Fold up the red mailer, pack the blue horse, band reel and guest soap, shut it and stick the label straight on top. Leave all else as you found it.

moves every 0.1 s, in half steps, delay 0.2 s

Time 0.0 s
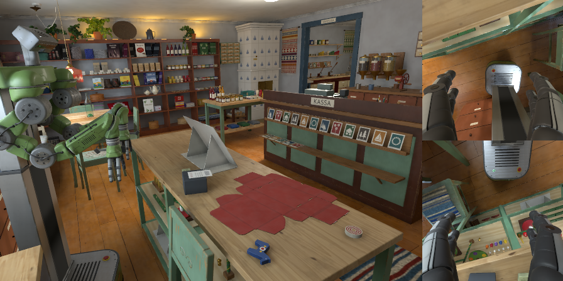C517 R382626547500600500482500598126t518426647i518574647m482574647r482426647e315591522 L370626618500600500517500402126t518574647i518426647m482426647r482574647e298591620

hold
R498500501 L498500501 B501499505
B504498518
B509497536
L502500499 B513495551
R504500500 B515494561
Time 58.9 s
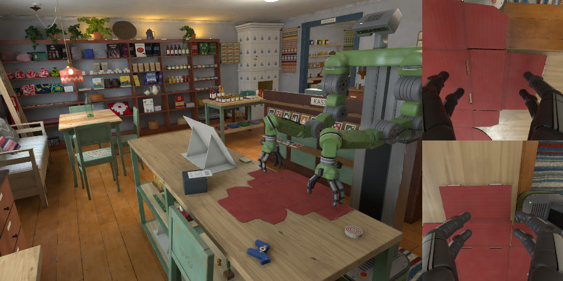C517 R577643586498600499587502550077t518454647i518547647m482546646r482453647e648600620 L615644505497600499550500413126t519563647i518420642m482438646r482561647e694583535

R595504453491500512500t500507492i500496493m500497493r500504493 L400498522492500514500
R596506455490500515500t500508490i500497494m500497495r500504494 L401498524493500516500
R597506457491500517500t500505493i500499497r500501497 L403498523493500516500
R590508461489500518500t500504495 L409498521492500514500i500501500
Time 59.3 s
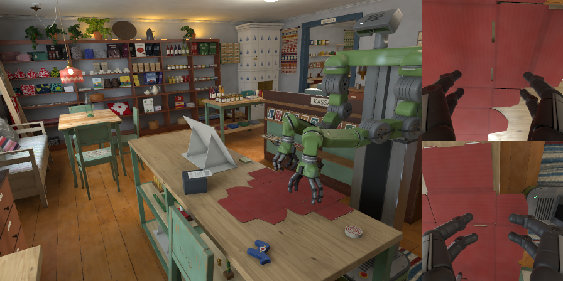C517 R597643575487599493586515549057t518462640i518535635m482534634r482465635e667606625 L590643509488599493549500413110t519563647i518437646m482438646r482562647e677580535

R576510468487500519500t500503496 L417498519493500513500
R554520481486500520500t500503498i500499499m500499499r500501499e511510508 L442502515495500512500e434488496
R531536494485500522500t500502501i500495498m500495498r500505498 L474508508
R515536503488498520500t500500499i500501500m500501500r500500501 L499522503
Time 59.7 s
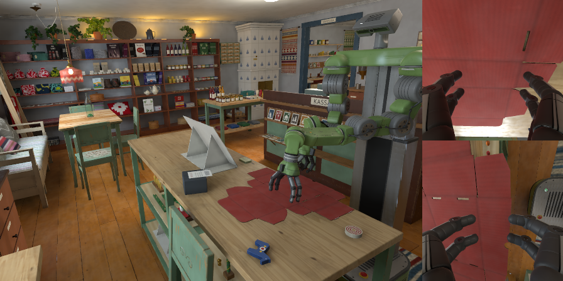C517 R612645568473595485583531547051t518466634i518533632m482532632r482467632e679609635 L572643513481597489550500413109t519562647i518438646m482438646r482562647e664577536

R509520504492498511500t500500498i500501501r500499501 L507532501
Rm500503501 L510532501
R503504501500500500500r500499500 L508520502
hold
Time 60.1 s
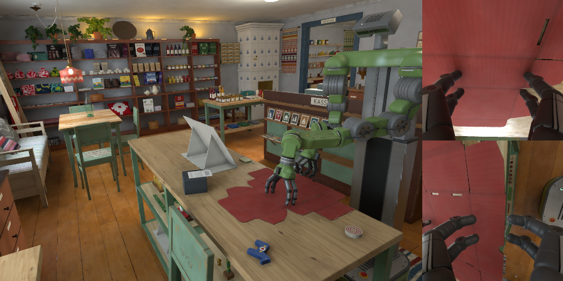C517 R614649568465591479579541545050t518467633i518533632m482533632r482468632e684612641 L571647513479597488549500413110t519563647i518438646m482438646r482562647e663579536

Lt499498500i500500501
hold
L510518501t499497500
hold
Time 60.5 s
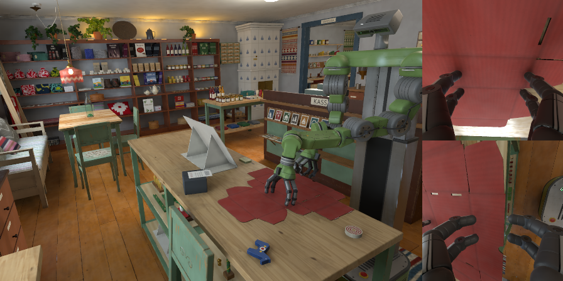C517 R614649568465591480579541545050t518467632i518533632m482533632r482467632e684612641 L571647513479597489549501413110t519564646i518437646m482438646r482562647e663579535

Li500501501
hold
R499504498 Lt500497501
Li500502501
R500504500
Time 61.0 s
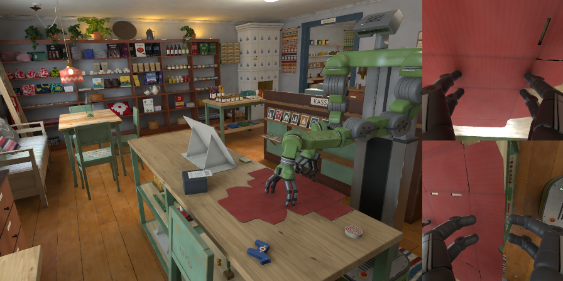C517 R614649568465591480579541545050t518467632i518533632m482533632r482467632e684612641 L571647513479597490549502413110t518563646i518437646m482438646r482562647e663579535

Lt500496501
hold
R503506501 Li500502501
R500520500 Li500502502
R494532497500502500500 Li500503502
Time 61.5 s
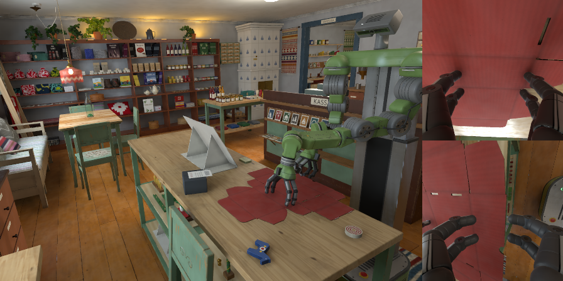C517 R614649568465591480579541545050t518467632i518533632m482533632r482467632e684612641 L571647513479597490549501413110t518563646i518437646m482438646r482562647e663579535

R477526488 Lt500495501
R462506478
R470476483
R484446493
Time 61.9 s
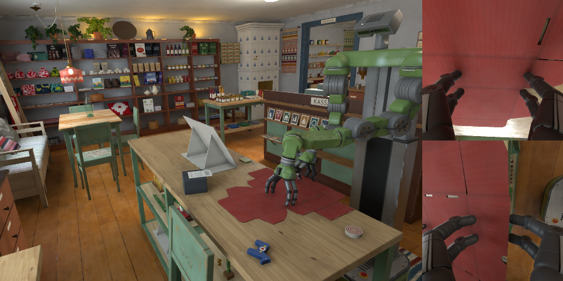C517 R610654566465591480580541545050t518467632i518533632m482533632r482467632e683613639 L571647513478597490549502413110t518563646i518437647m482438646r482562647e663579535

R490424494
R483412491 Li500504501
R473408485
R466408480i500499499
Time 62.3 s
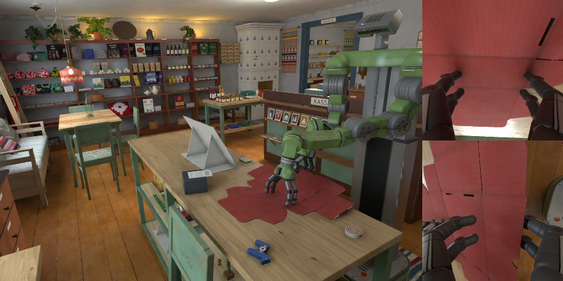C517 R606641563464591480580541545051t518467632i518533633m482534632r482467632e678611634 L571647513478597490549502413110t519563646i518437647m482438646r482562647e663579535

R458412475 Lt499494501
R453418474m500498500 Lt499494501
R448426469m500498499 Lt499494502
R449436471 Li500505502
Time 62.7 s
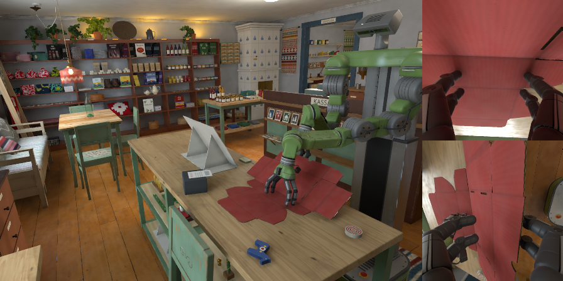C517 R597620558465591480580541545051t518467632i518534632m482534632r482467632e667602621 L571647513478597490550502413110t518563646i518437646m482438646r482562647e663579535

R467462482m500498499 Lt500494502
R490486494i500498499m500498499
Li500506501
Lt500494501
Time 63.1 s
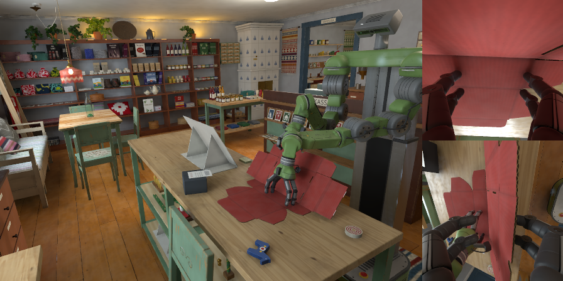C517 R589611554465591480580541545051t518467632i518534632m482534632r482467632e659596614 L571647513479597489550501413110t518562647i518437647m482438646r482562647e663579535

R506508503m500498500
R527532515
R548558528i500499500
R554574531 Li500507502
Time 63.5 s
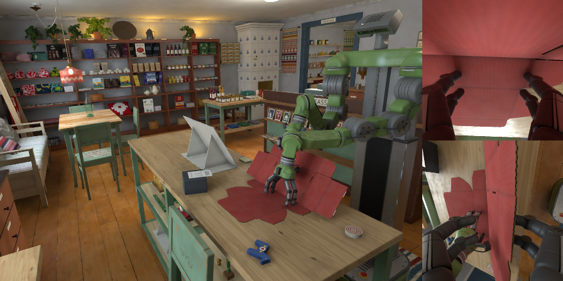C517 R590611554464591480580541544050t518467632i518533631m482533632r482467632e660597614 L570647513479597489550501413110t518563647i518437646m482438646r482562647e663579535

R550580527 L511514503t500494500
R541584523i500500501 L509488504
R536584519 L512462505
R529576516m500500501 L525458509500500496500i500504501
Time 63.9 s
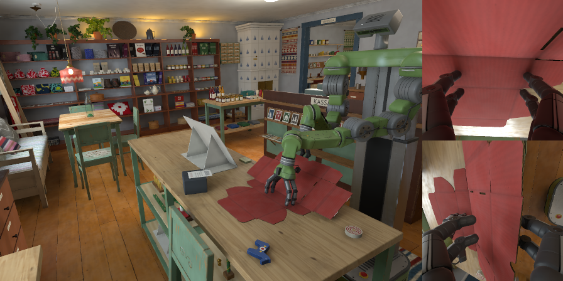C517 R601629561464591480580541545050t518467632i518532632m482532632r482467632e672606627 L571647513479597489550501413105t518560647i518439647m482438646r482562647e663579535

R526564513m500501500 L550480515503500489500i500497499
R519554510e494508494 L575498522509500483500t500501500i500495499e502502495
R516548507 L591506527513502479500t500504500
R512542505 L594510528514502476500t500505499
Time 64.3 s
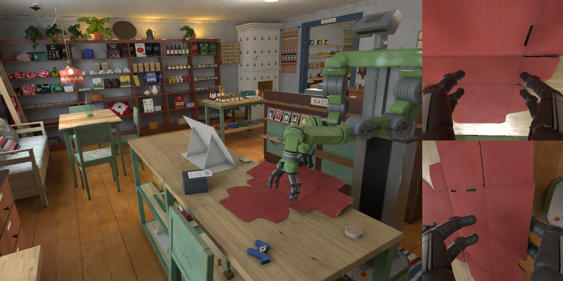C517 R605642563465591480580541545050t518467632i518533632m482532632r482467632e677610632 L577641515484598491550500413099t518556647i518441647m482438646r482562647e666577536

R508536502 L583514525512500477500
R505522502 L553520516
L524528510503500494500t500501500
L509538504
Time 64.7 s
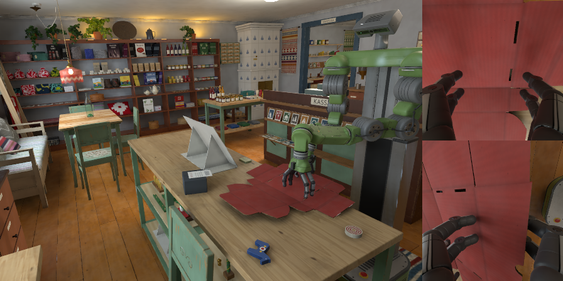C517 R607650564465591480580541545050t518467632i518533632m482533632r482467632e680611635 L594643520498600499549500413107t518561646i518438647m482438646r482562647e674579537

R500496500502500499500 L505542502
R486468492506500490500 L507530501
R469440481510500481500
R445440467512500477500i500499499
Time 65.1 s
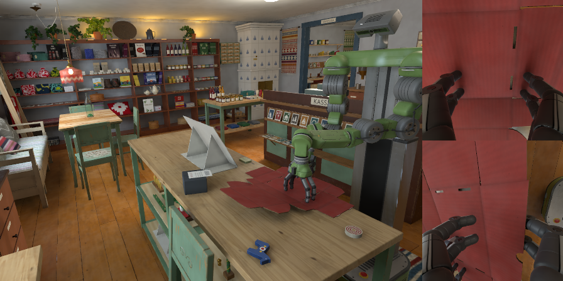C517 R606648564467593482581538545051t518467632i518534633m482535633r482467632e678611633 L595648521499600500549501413109t518562646i518437646m482438646r482562647e674581537

R427460456513500474500m500495499
R420488451513500474500i500496498m500493499 Li500502501
R425512453514502476500i500495498m500492498 Lt500499501i500503501r500499500
R443530463511502482500m500490498
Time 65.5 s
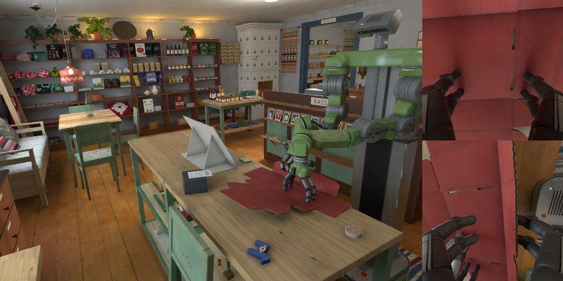C517 R595640558482598489585521548053t518467632i518536633m482539633r482467632e664604619 L594648521499600500550500413111t518563646i518436646m482438646r482563646e674581537

R461536476506502490500m500489498 Li500504501
R481526490503500496500i500499500m500488498 Li500505501m500501501r500497501
Ri500501501m500487498
R498514501m500486499 Lt501499501
